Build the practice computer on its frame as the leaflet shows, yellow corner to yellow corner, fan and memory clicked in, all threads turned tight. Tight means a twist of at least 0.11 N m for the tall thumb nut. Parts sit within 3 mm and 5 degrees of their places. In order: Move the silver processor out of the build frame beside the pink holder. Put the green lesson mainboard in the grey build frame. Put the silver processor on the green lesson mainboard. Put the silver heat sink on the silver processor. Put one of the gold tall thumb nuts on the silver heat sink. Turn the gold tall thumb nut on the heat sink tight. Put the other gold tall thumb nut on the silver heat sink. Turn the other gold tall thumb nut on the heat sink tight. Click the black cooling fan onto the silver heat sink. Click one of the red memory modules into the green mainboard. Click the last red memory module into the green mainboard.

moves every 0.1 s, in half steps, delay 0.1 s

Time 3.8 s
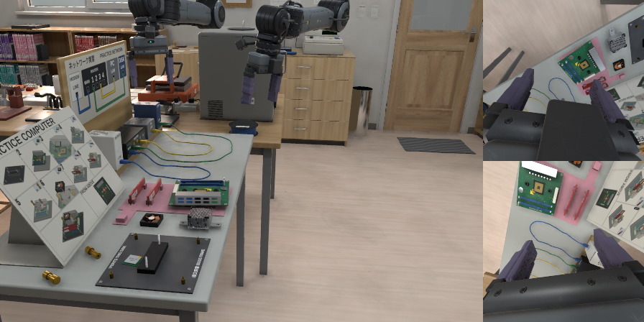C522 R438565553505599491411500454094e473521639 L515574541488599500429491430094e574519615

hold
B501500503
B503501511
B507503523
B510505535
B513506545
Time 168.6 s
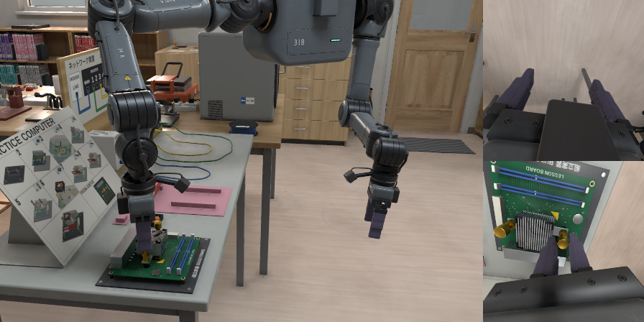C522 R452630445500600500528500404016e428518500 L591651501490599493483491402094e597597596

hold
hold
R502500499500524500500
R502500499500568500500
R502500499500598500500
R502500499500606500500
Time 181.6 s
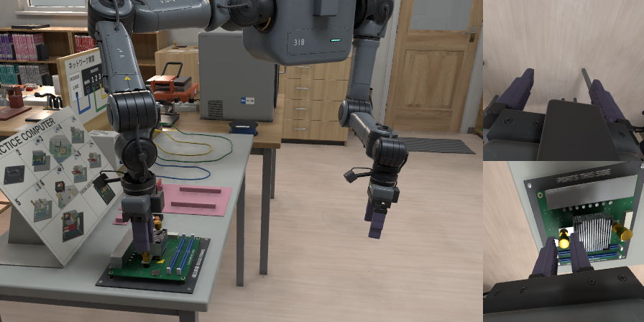C522 R452631445501600500486500599024e428517500 L591651501490599493483491402094e597597596

R500500500500392500500
R500500500500392500500
R500500500498392501500
R500500500498392501500
R500500500500392500500
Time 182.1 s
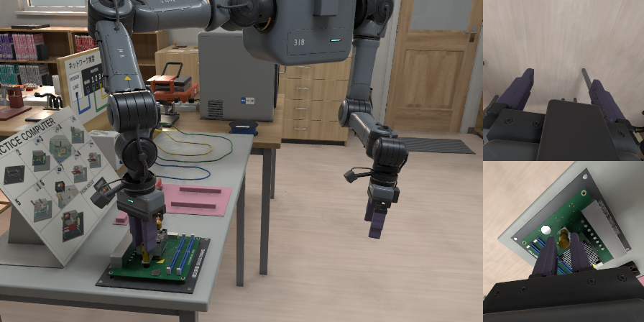C522 R452631445500600499408501538024e428517500 L591651501490599493483491402094e597597596

R500500500500392500500
R500500500500392500500
R500500500500390500500
R500500500500392500500
R500500500498392501500
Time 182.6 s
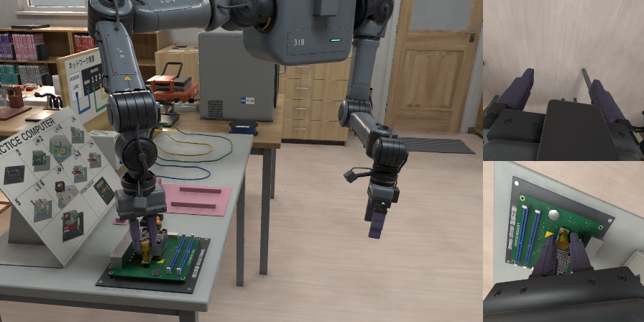C522 R452630445501600500420501440024e428518500 L591651501490599493483491402094e597597596

R500500500498392501500
R500500500500392500500
R500500500500392500500
R500500500500400500500
R500500500500438500500
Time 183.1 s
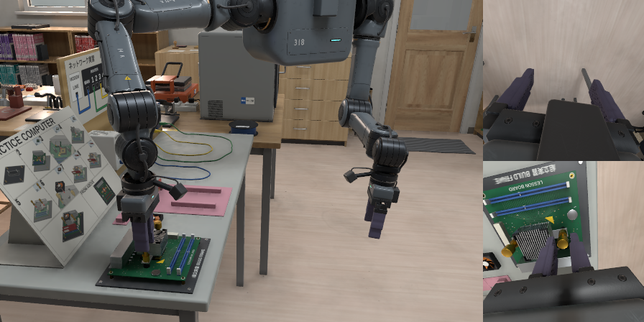C522 R452630445501600500510500400024e428517500 L591651501490599493483491402094e597597596

R500500500500478500500
hold
R500500500500500500476
hold
hold
hold
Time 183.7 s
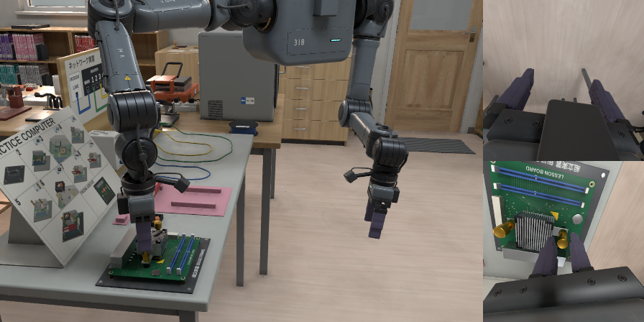C522 R452631445501600500528500404017e428518500 L591651501490599493483491402094e597597596

hold
hold
R500500500500508500500
R500500500500546500500
R502500499500586500500
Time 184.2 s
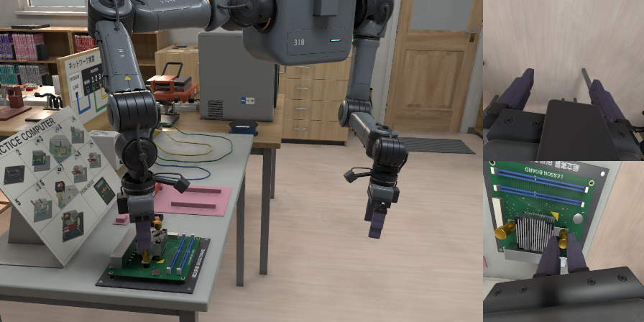C522 R452631445501600500513500401016e428517500 L591651501490599493483491402094e597597596

R502500499500604500500
R502500499500608500500
R502500499500608500500
R501500497500608500500
R501500497500608500500
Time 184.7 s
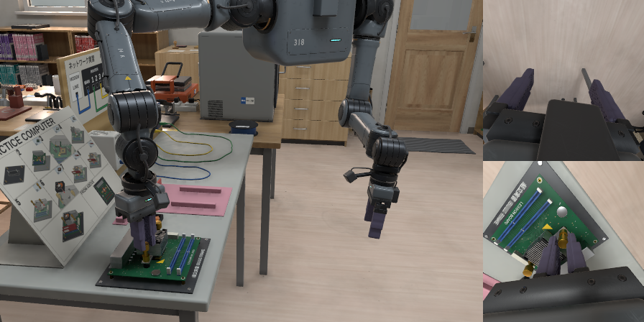C522 R452631445500600500423500436016e428518500 L591651501490599493483491402094e597597596

R501500497500608500500
R501500497499608498500
R501498497499608498500
R499498498500608500500
R499498498500608500500
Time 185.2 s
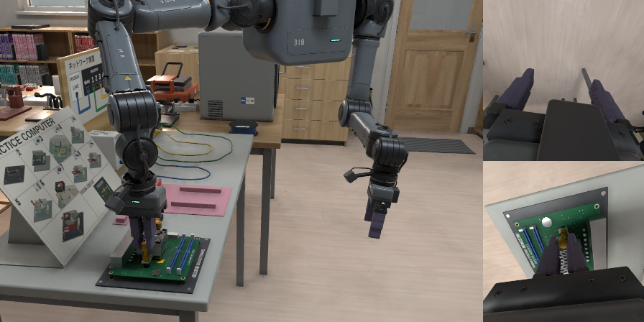C522 R452631445500600500410500543016e428518500 L591651501490599493483491402094e597597596

R499498498500608500500
R499498498500608500500
R499498498500608500500
R499498498500608500500
R499498498500608500500
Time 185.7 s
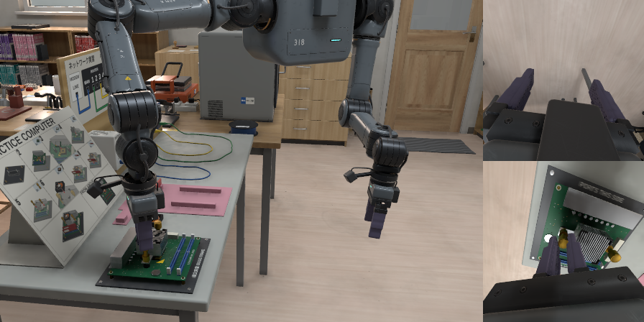C522 R452631445500600500490500600016e428518500 L591651501490599493483491402094e597597596

R499498498500608500500
R499498498500608500500
R502498499500608500500
R501500497500608500500
R500500500499610498500
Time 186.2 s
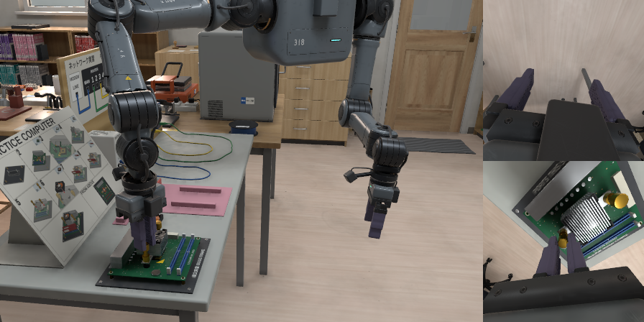C522 R452630445500600500573500568016e429518500 L591651501490599493483491402094e597597596

R498500501499610498500
R499500503502608499500
R500500500502608499500
R500500500500602500510
R500500500500564500507
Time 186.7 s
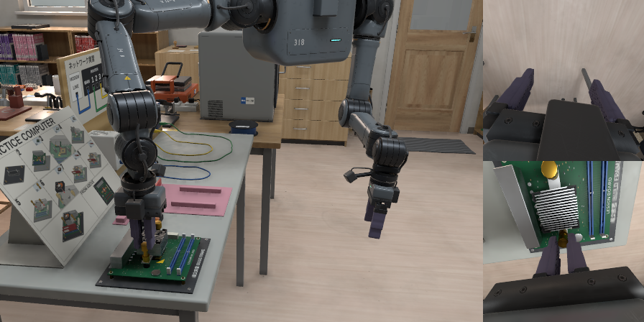C522 R452630445500600500595500468016e428517500 L591651501490599493483491402094e597597596

R500500500500522500500
R500500500500504500500
hold
hold
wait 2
R500500500500454500500
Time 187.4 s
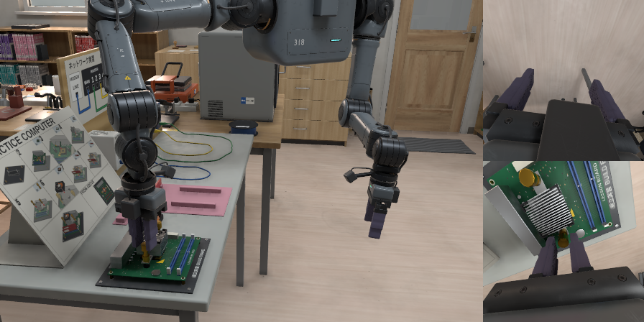C522 R452630445500600500593500464023e428517500 L591651501490599493483491402094e597597596

R500500500500410500500
R500500500500396500500
R500500500500394500500
R500500500500394500500
R500500500498392501500
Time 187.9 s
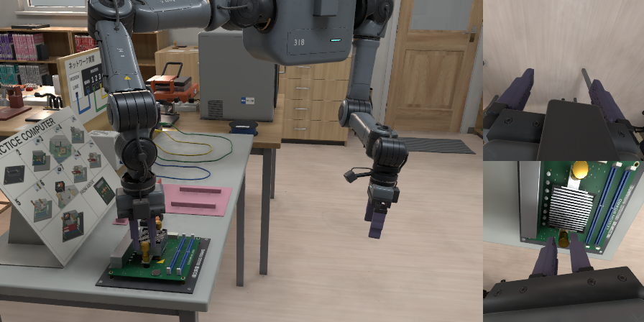C522 R452630445501600500589499546023e428518500 L591651501490599493483491402094e597597596

R502500499498392501500
R500500500500394500500
R500500500500394500500
R500500500500394500500
R500500500498394501500
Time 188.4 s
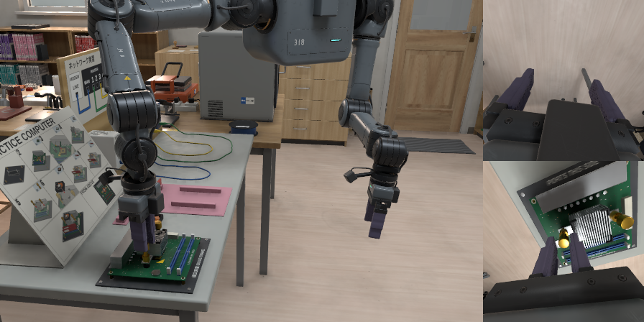C522 R452630445501600500507500600023e428518500 L591651501490599493483491402094e597597596

R502500499498394501500
R500500500501394502500
R500498500500400500500
R500482500498436501500
R498468501494474502500
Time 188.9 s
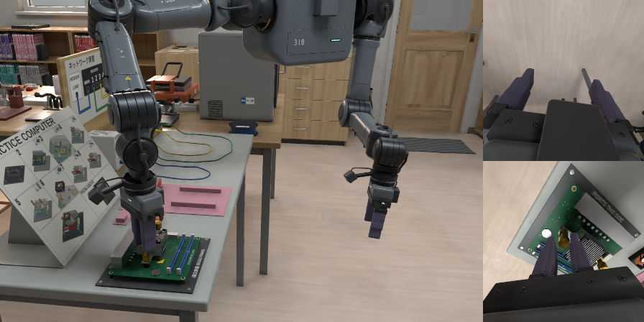C522 R452629445500600499421500561023e428516501 L592651501490599493483491402094e597597596

R497472499488486502500
R500486500482484505500
R501494502477480507500
R501496502474478506500
R500494500472478506500
